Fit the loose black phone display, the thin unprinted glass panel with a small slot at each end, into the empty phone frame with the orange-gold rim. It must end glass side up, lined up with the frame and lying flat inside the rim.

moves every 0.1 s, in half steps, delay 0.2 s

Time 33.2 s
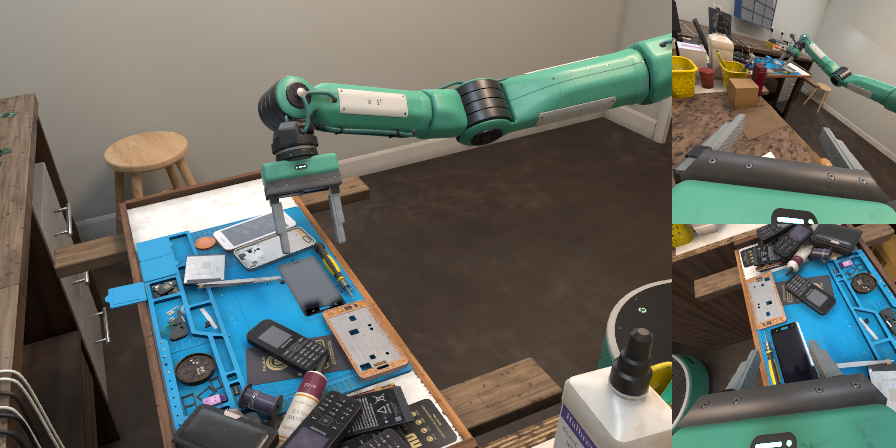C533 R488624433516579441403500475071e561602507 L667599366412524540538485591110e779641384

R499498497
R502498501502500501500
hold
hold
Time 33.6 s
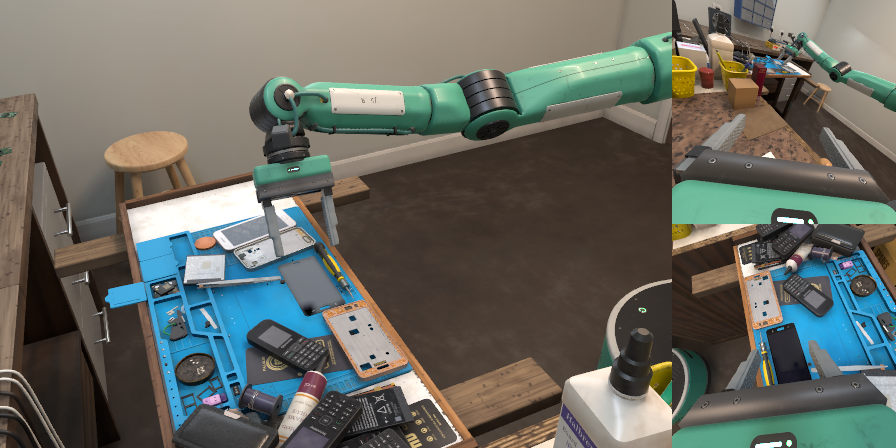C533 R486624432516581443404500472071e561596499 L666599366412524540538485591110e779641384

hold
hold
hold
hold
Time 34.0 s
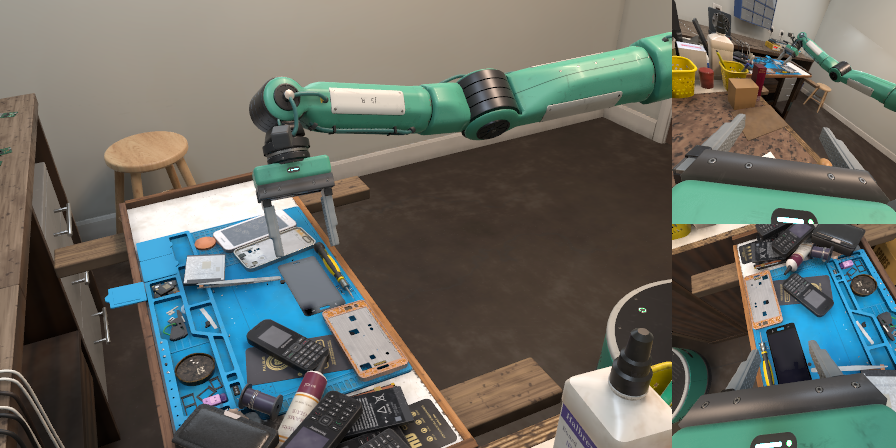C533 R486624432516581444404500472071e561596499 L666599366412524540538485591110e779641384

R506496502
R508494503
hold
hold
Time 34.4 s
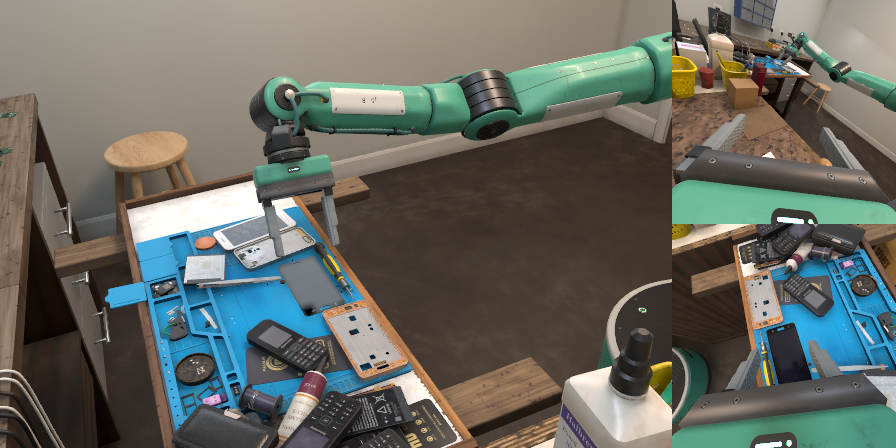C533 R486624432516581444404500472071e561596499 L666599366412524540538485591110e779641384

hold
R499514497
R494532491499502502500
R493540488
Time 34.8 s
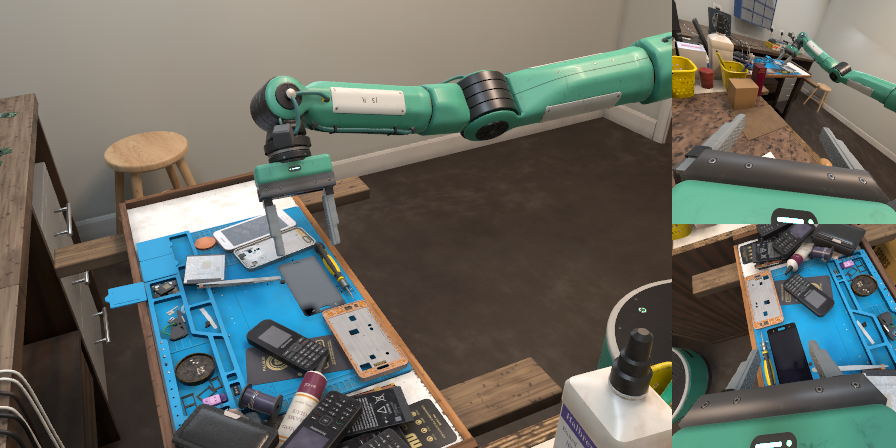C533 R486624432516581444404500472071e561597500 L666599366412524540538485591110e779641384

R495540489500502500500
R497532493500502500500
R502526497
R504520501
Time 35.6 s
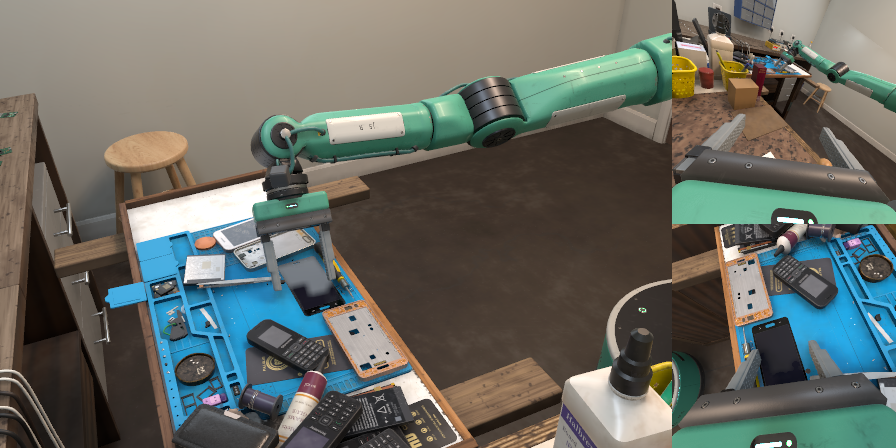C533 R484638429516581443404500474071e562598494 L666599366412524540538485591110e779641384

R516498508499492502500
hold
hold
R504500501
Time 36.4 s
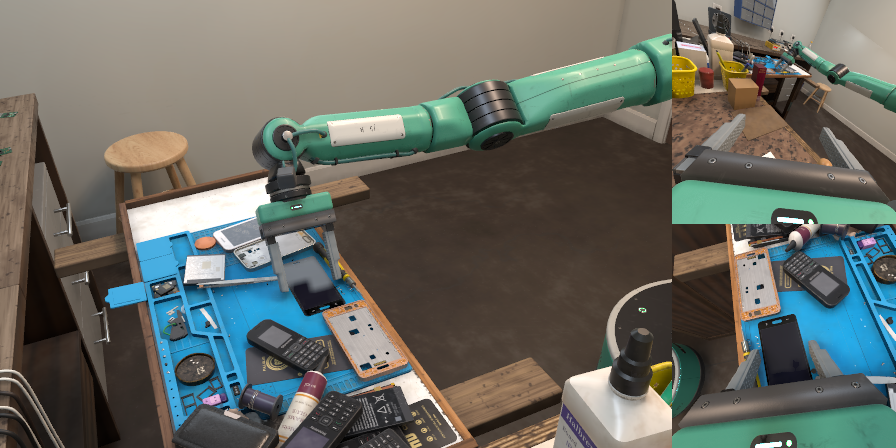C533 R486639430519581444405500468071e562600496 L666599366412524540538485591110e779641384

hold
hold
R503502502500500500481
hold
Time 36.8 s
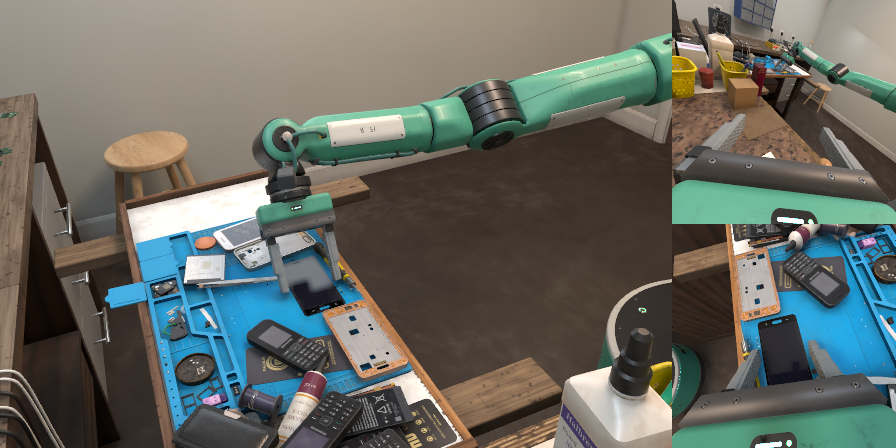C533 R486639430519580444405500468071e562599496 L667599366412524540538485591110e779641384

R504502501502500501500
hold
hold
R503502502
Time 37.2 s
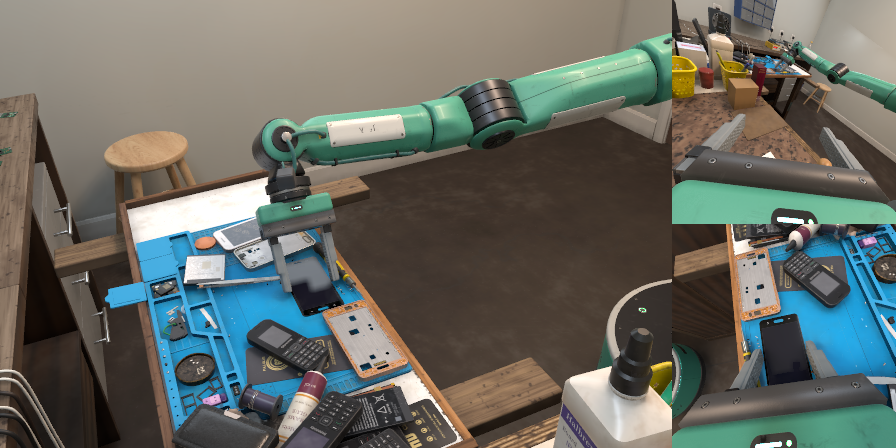C533 R486639430519581444405500468063e562599495 L667599366412524540538485591110e779641384

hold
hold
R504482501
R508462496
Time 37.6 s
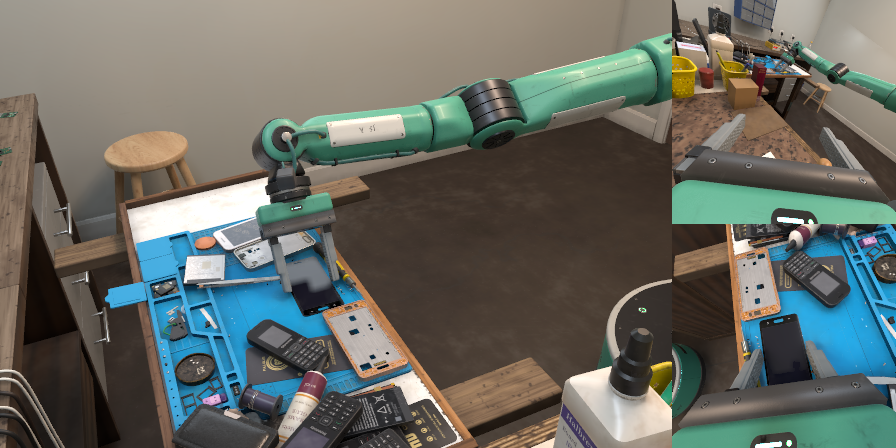C533 R486639430519581444405500468063e562599495 L667599366412524540538485591110e779641384

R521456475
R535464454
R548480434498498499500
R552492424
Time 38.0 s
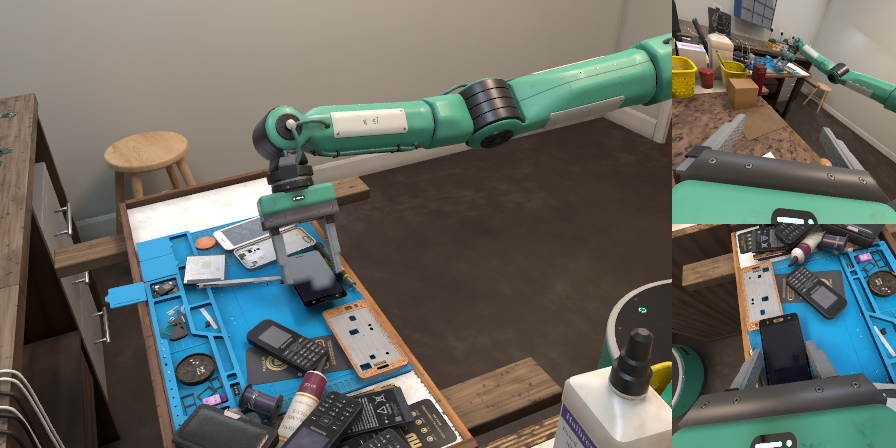C533 R489633426519581444405500468064e562599496 L667599366412524540538485591110e779641384

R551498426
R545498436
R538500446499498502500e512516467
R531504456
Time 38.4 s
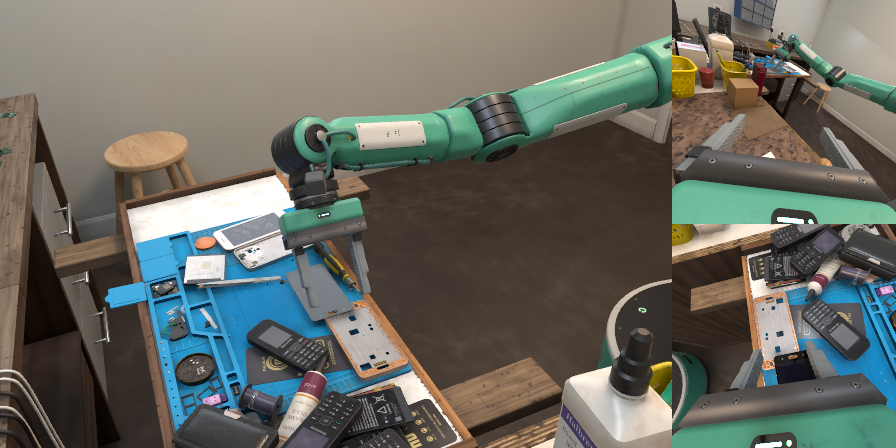C533 R499631411520581444406500467064e564604493 L666599366412524540538485591110e779641384

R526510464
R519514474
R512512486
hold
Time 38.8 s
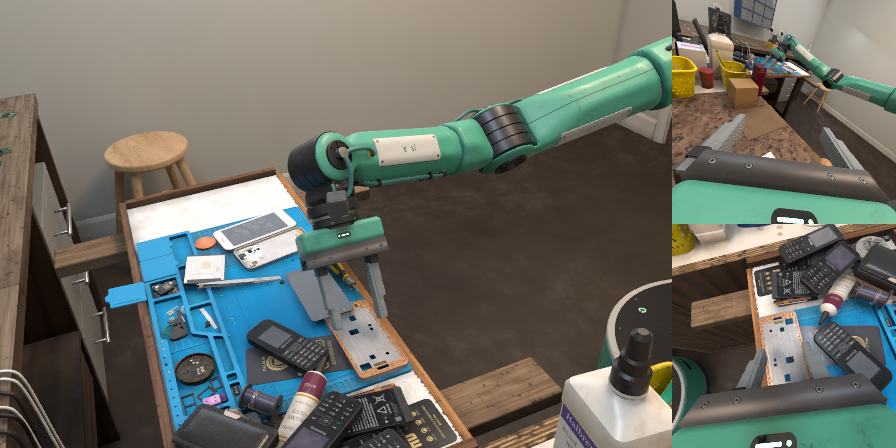C533 R504633401520581444406499466052e566608489 L666599366412524540538485591110e779641384

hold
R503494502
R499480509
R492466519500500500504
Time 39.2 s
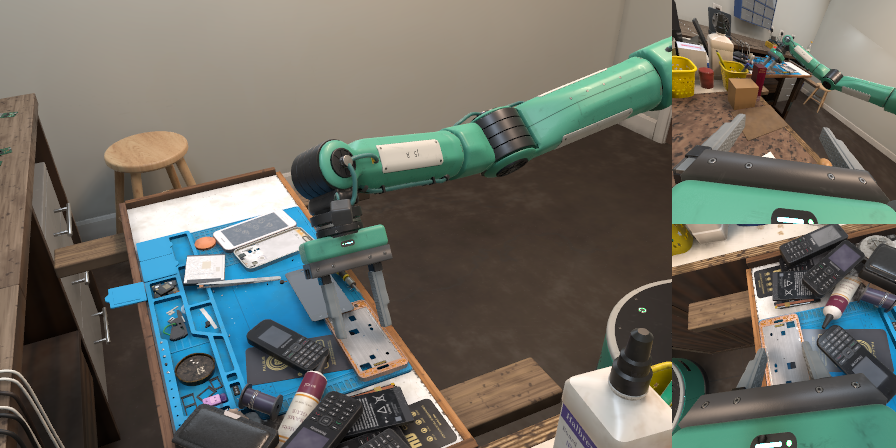C533 R505635400520580444406499466052e566609488 L666599366412524540538485591110e779641384

R481462536500502500500
R474468550500504500508
R465476563500506500500
R457482572500506500505
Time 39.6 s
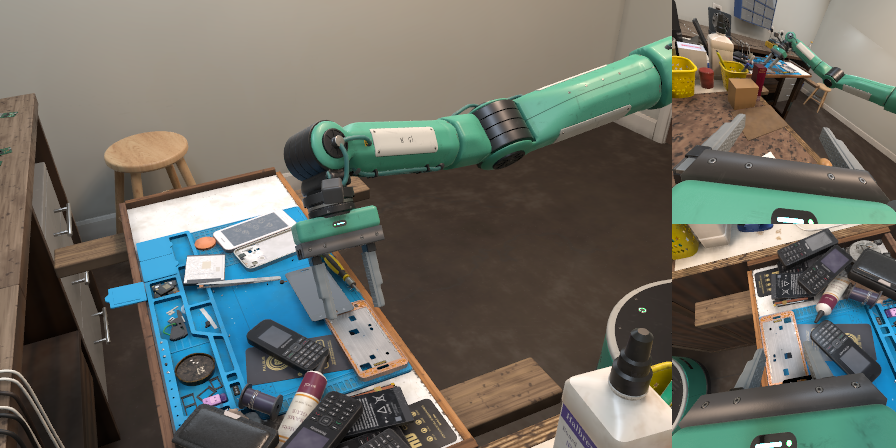C533 R502629405519580444406500467063e565606489 L667599366412524540538485591110e779641384

R461488570500506500500
R469490558500506500500
R476492547502504501500
R482492534502504501503
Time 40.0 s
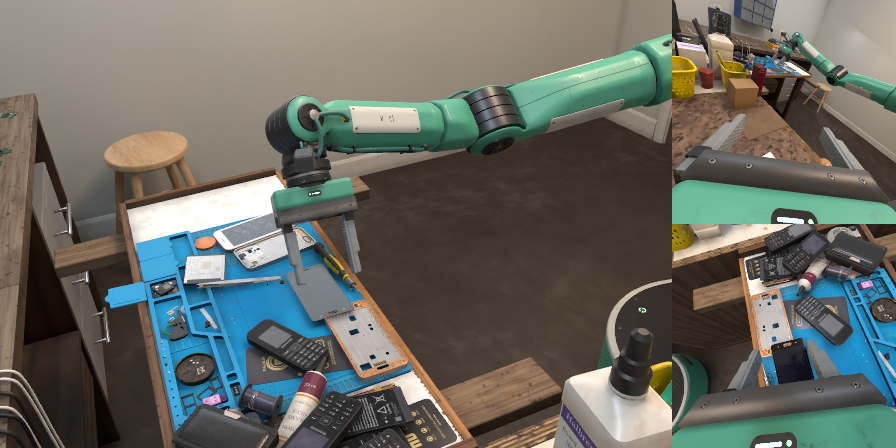C533 R493626420517580443404500471068e563602496 L666599366412524540538485591110e779641384

R489494524
R496494514
hold
hold
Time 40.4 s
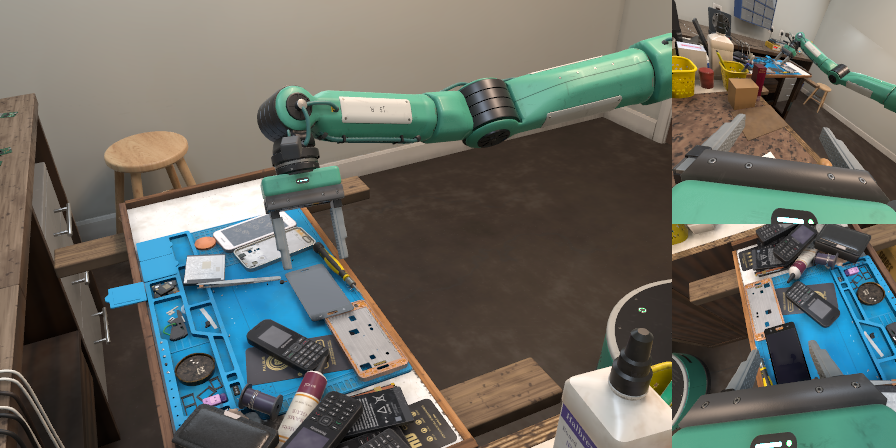C533 R489625426515581443404500474071e562600499 L666599366412524540538485591110e779641384

R503498502
hold
hold
hold
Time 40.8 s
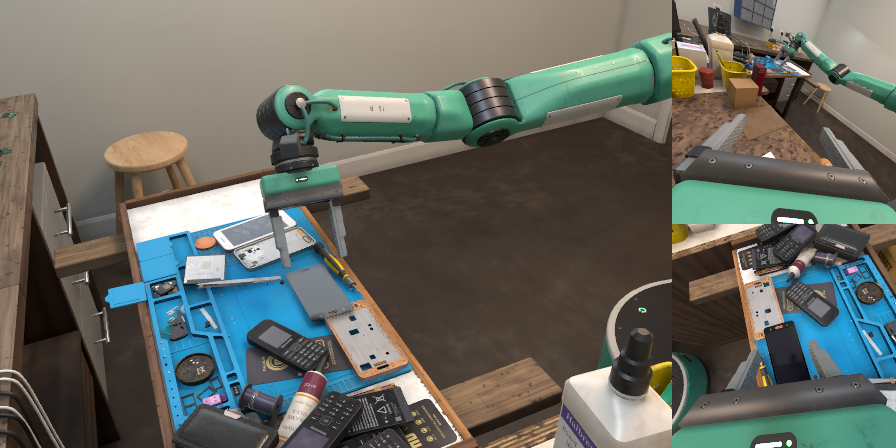C533 R489625427515581443404500474071e562599499 L666599366412524540538485591110e779641384

R504512498498494499500
R506526494498490499497
R509530494500488500500
R507524497500490500500
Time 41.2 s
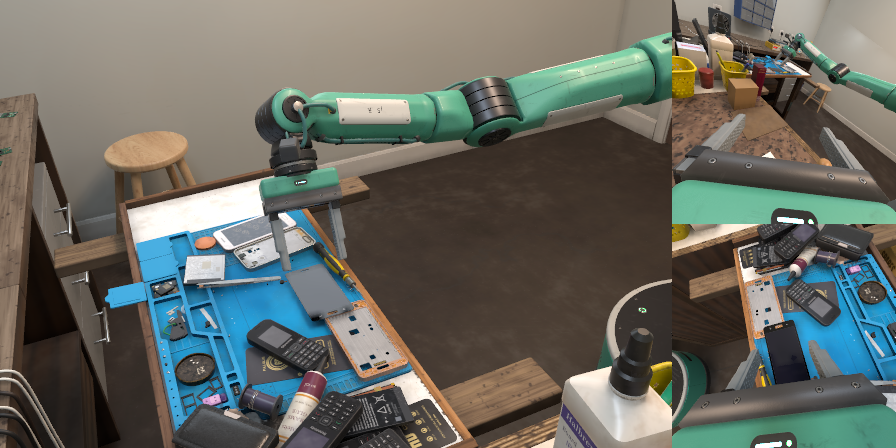C533 R489627426518580443404500471071e562599498 L667599366412524540538485591110e779641384

R506520499500492500500
R504518501
R504516501
R504516501
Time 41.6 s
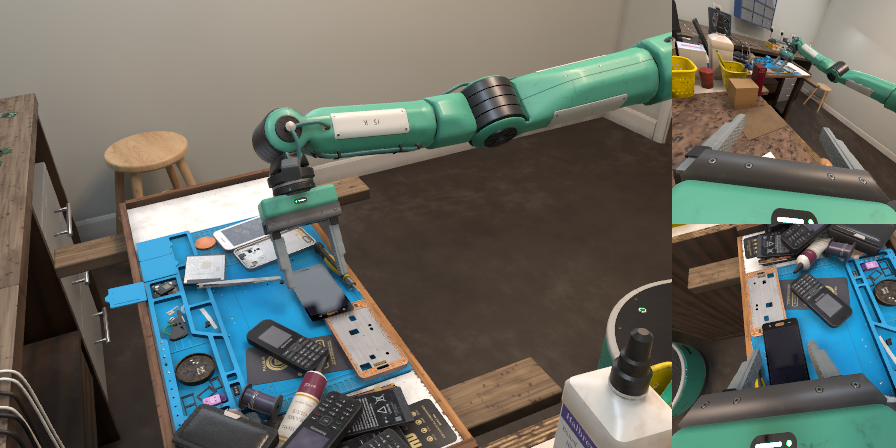C533 R489633425522580445407500464068e563597493 L666599366412524540538485591110e779641384

R506514502
R506510502
R503504502
hold
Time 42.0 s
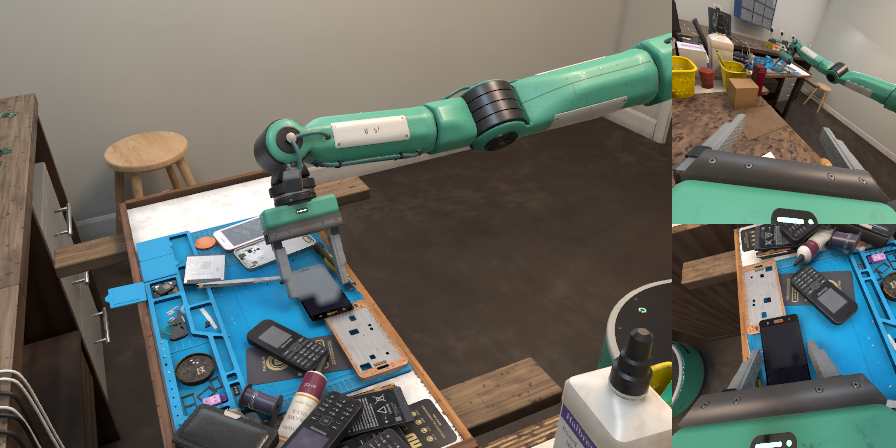C533 R489637425521580445407500464068e563599493 L666599366412524540538485591110e779641384

hold
hold
hold
R506496502
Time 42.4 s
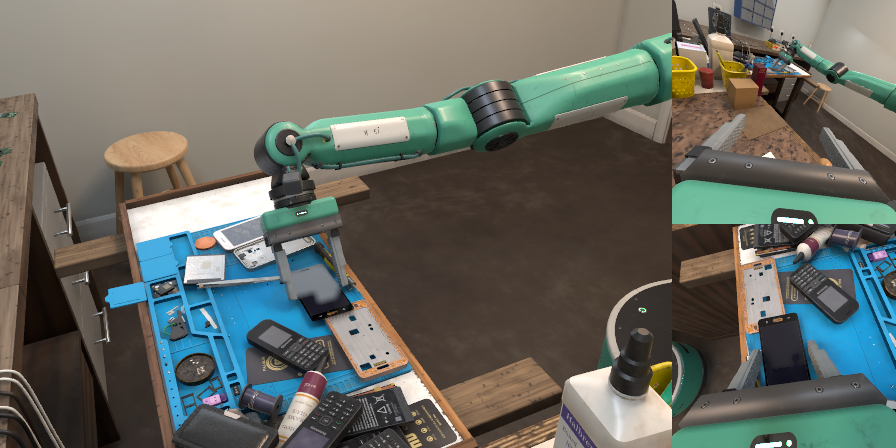C533 R489638425521580445407501464068e563599492 L667599366412524540538485591110e779641384

R508498503500500500484
hold
hold
hold
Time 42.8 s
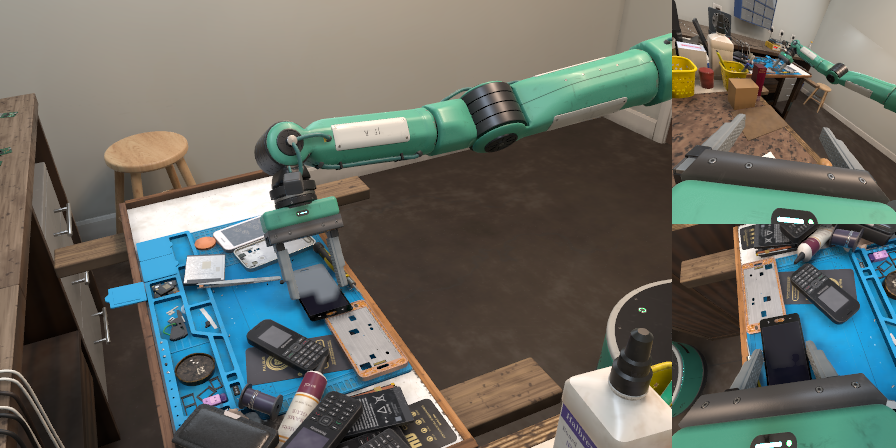C533 R489638425521581445407501464063e563599493 L667599366412524540538485591110e779641384

hold
hold
hold
hold
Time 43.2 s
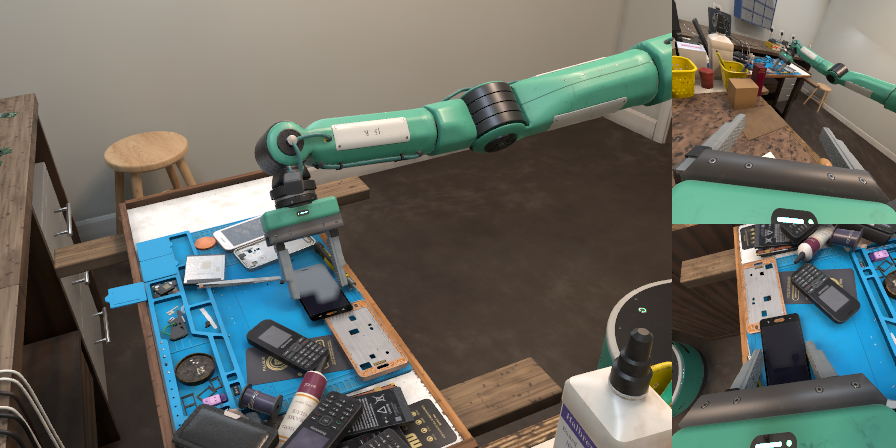C533 R490638425522580445407501464063e563599493 L667599366412524540538485591110e779641384

R508480496
R515466484
R531470460502500501500
R545484439503498502500
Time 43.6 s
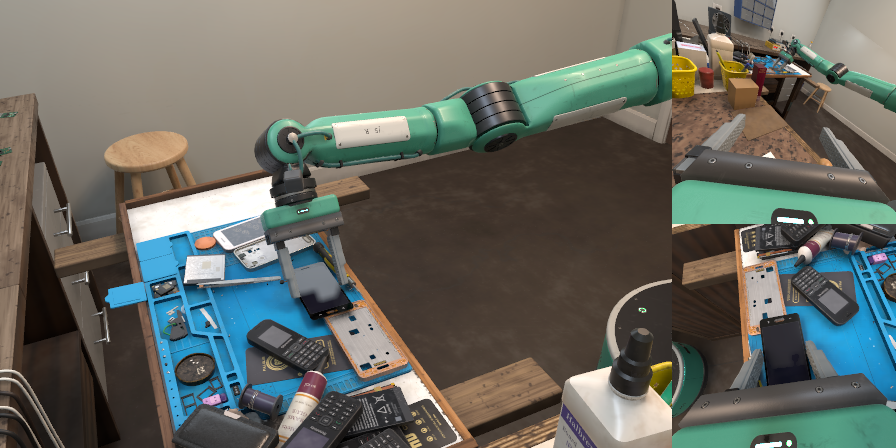C533 R490637425522580445407501465063e563599493 L666599366412524540538485591110e779641384

R548494431503498502500
R543498435503498502500
R536498445503498502500
R534500453503498502500e514508461
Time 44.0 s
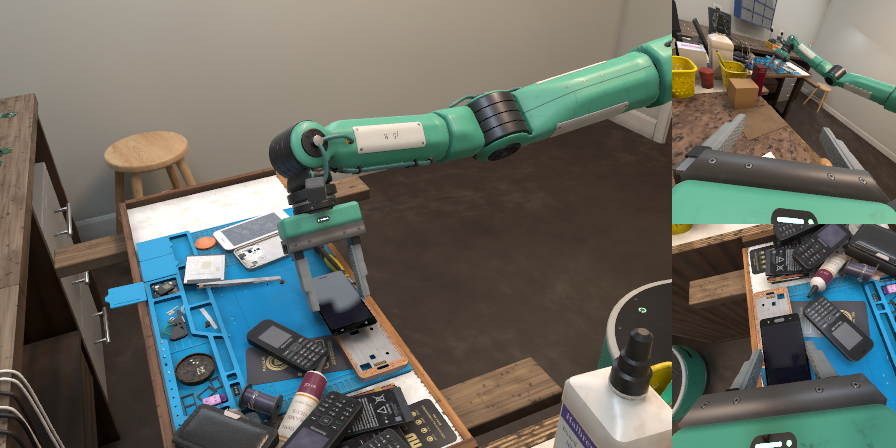C533 R498633411521582447407500464063e564603491 L667599366412524540538485591110e779641384

R527502463e512508467
R521506471
R514508485
R509508494
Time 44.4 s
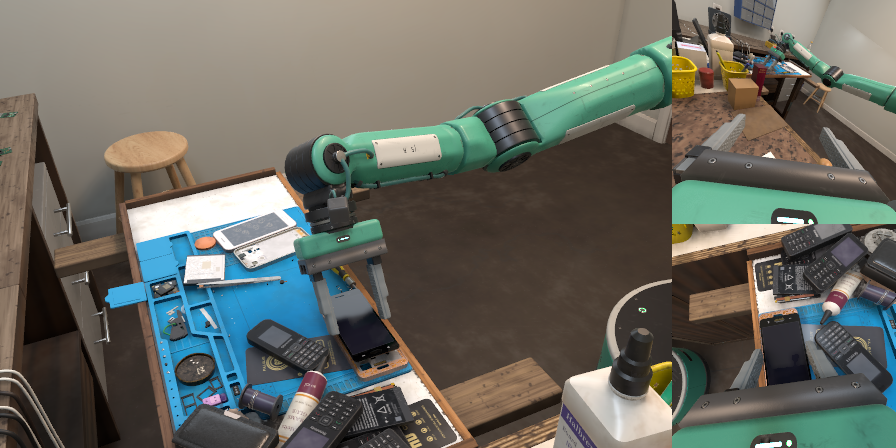C533 R504634401521584449407500463063e566605485 L666599366412524540538485591110e779641384

R506504499500500500500
hold
R503496502
hold
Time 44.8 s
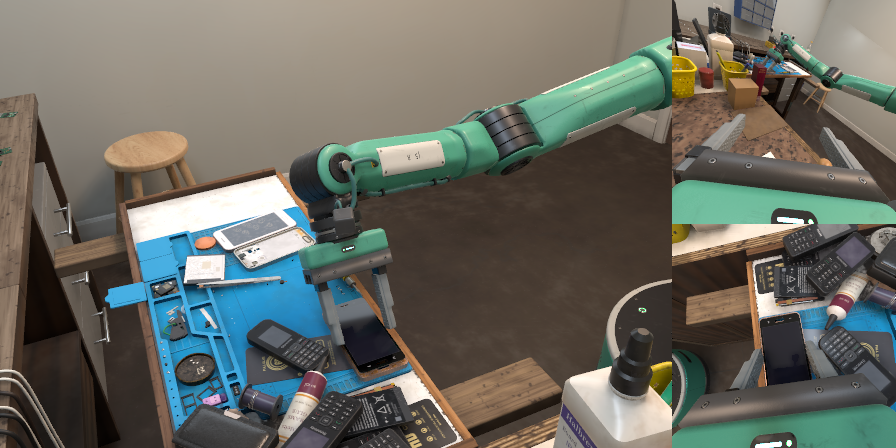C533 R505636400521584449407500463063e567606484 L666599366412524540538485591110e779641384

hold
hold
R504496501
R504498501
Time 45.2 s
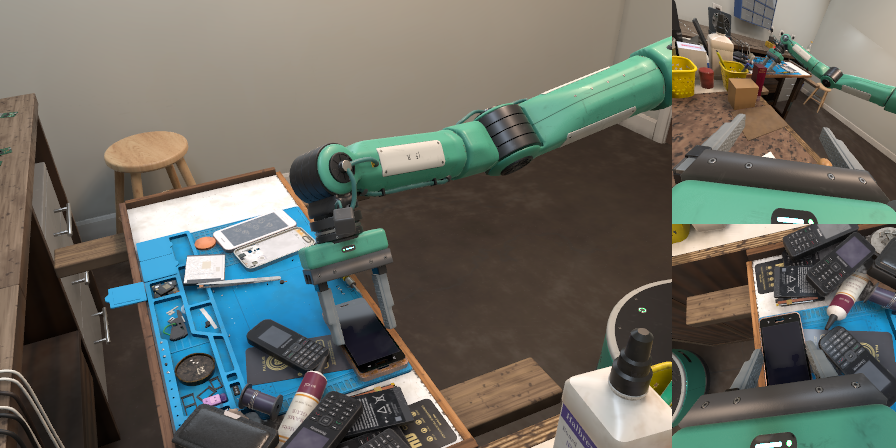C533 R505636400521584449407500463063e567606484 L667599366412524540538485591110e779641384

R503500499
R503502499
hold
hold
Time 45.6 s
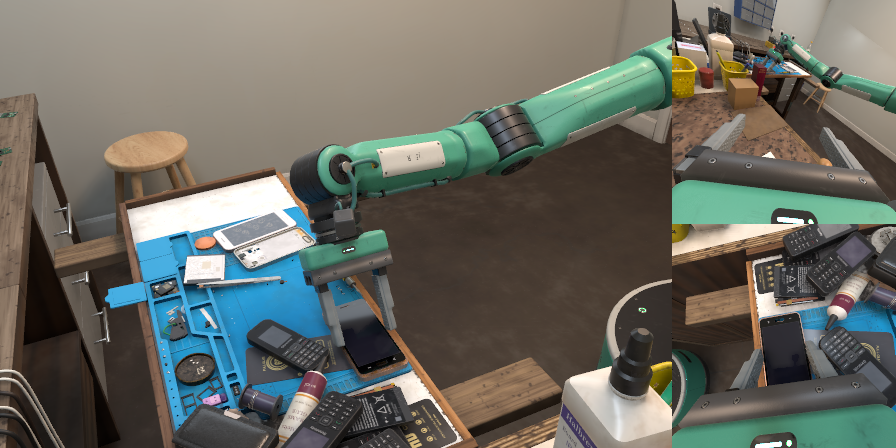C533 R505637399521584449407500463063e567606484 L666599366412524540538485591110e779641384

hold
R505496503
hold
hold
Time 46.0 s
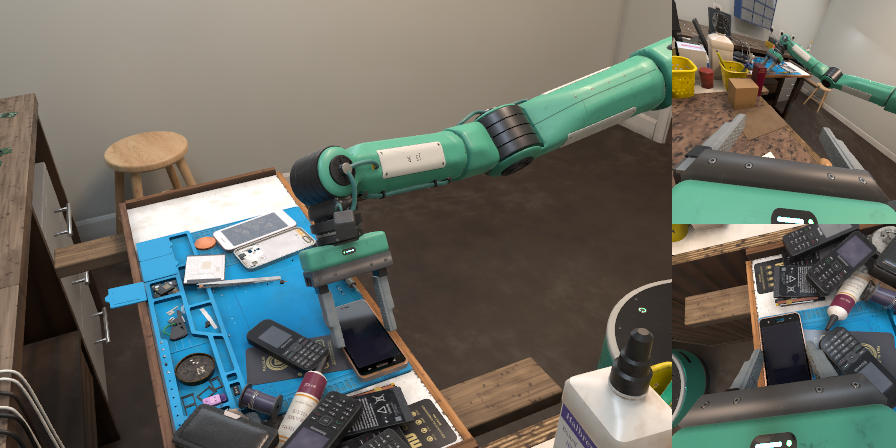C533 R505637399521584449407500463063e567606484 L666599366412524540538485591110e779641384

R503498502
hold
hold
hold
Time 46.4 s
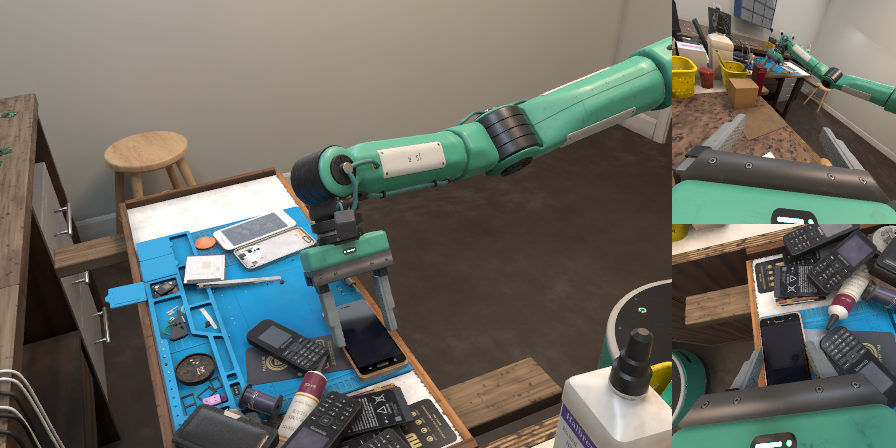C533 R506637400521584449407500463063e567607484 L667599366412524540538485591110e779641384

hold
hold
hold
hold
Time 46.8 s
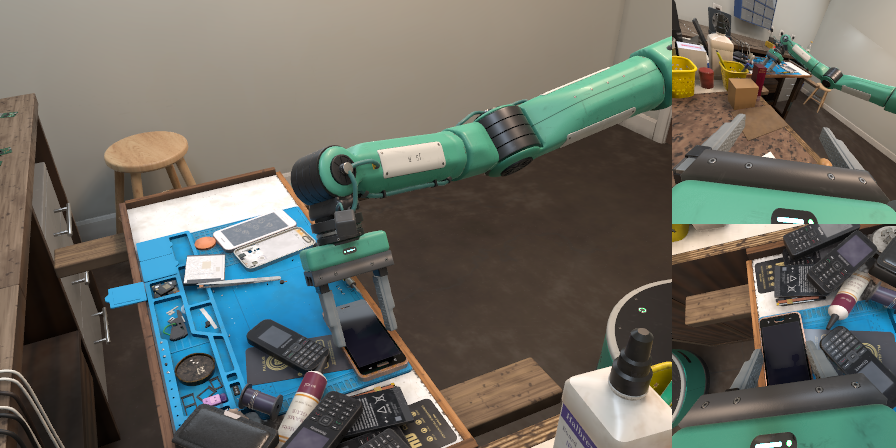C533 R506637400521584449407500463063e567607484 L667599366412524540538485591110e779641384

hold
R502496501
R502496501501500498510
R504496501500500500506
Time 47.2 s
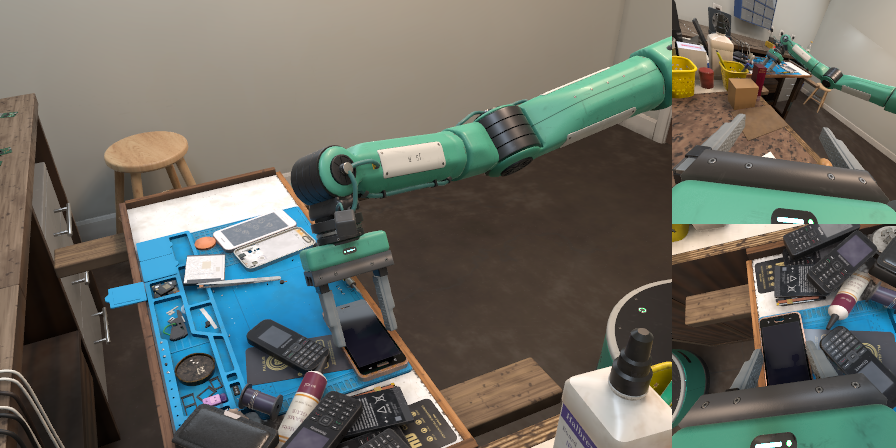C533 R506637400521584449407500463063e567607484 L667599366412524540538485591110e779641384

hold
hold
hold
hold
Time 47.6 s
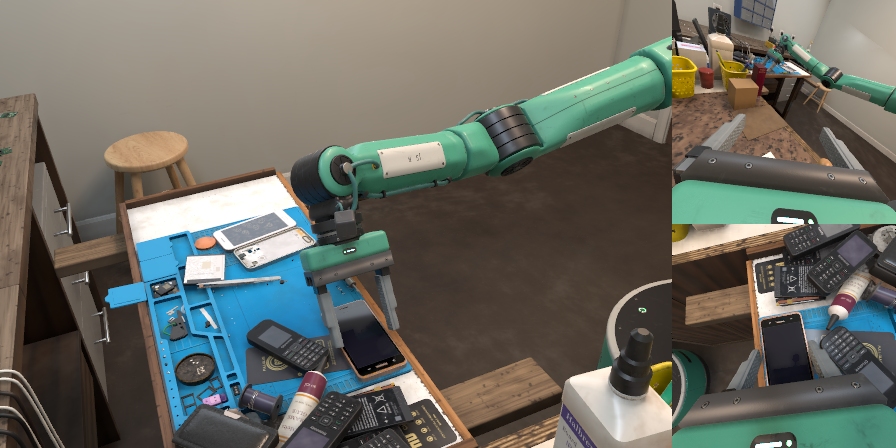C533 R506637400521584449407500463069e567606484 L666599366412524540538485591110e779641384

hold
R502496501
R500496500
R500496500
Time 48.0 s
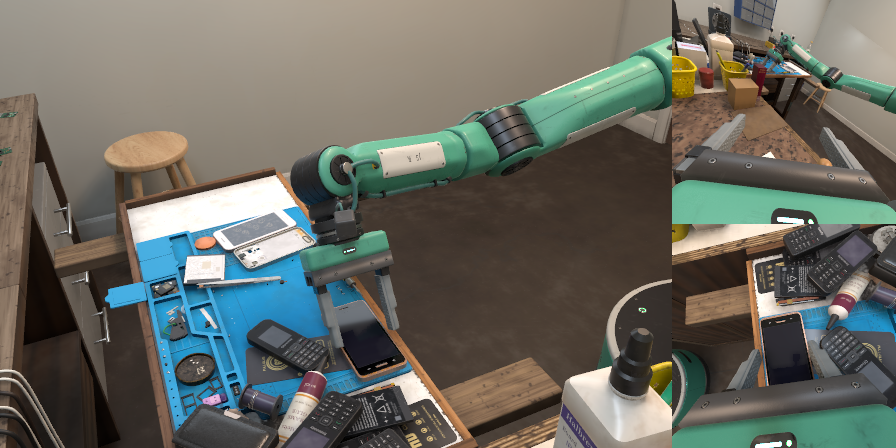C533 R506637400521584449407500463069e567606484 L666599366412524540538485591110e779641384

R500496500
hold
hold
R505496503
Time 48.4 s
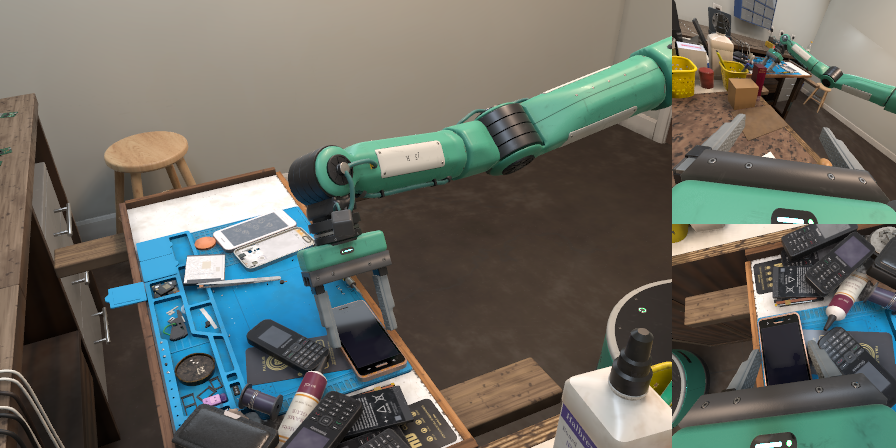C533 R505637399521584449407500463069e567605483 L666599366412524540538485591110e779641384

R507494504
R505478503
R504460505500500500507
R501442510
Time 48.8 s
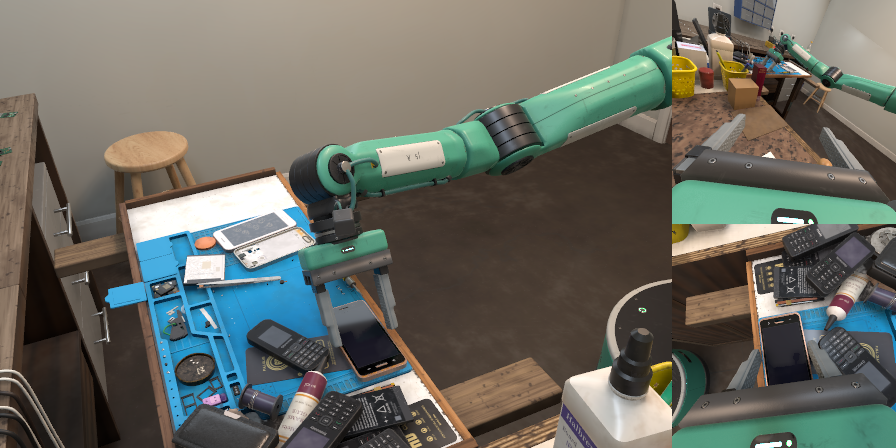C533 R505636399521584449407500463069e567606484 L666599366412524540538485591110e779641384

R496436517500500500510
R498438518
R499450516
R500464512
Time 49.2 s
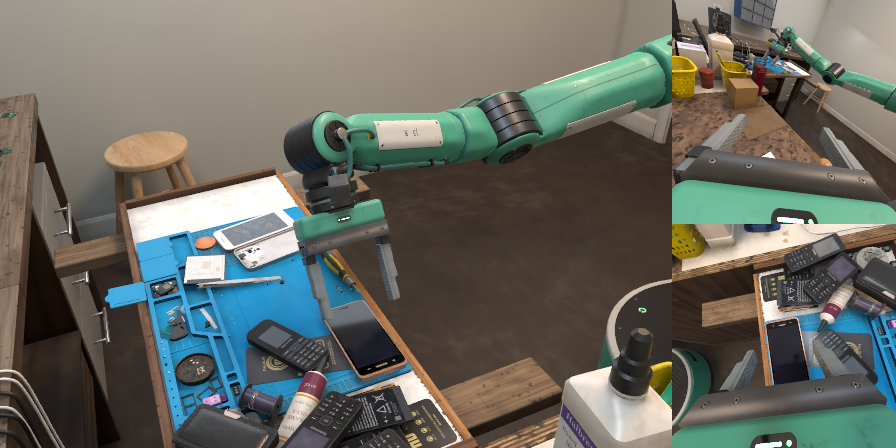C533 R504624402521584449407500463082e566600484 L667599366412524540538485591110e779641384

R500478507
R502488504
R503494502
hold
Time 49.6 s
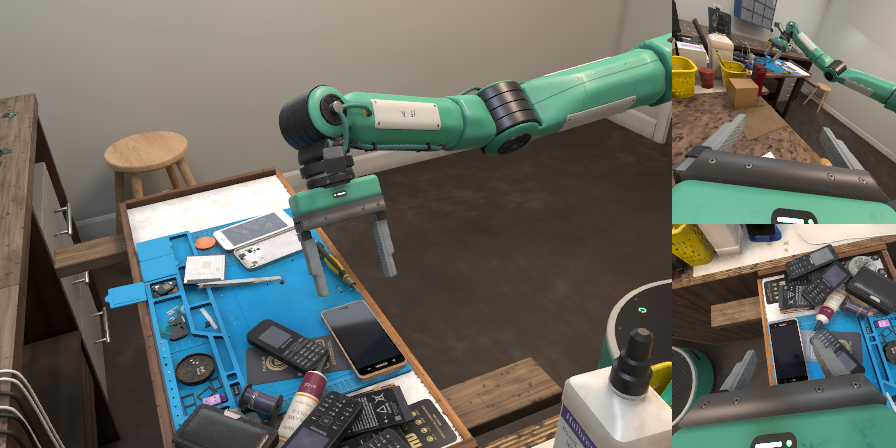C533 R504618403521584449407501463082e565596484 L667599366412524540538485591110e779641384

hold
hold
hold
hold
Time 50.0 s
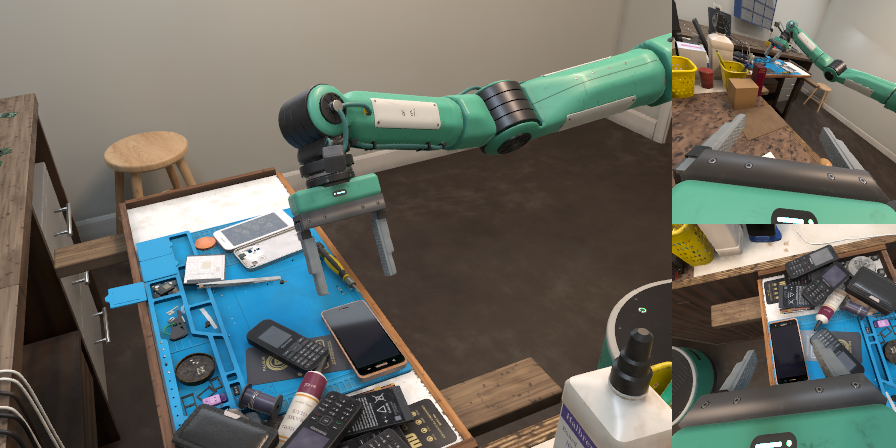C533 R504618404521584449407501463082e565596484 L666599366412524540538485591110e779641384

hold
hold
hold
hold
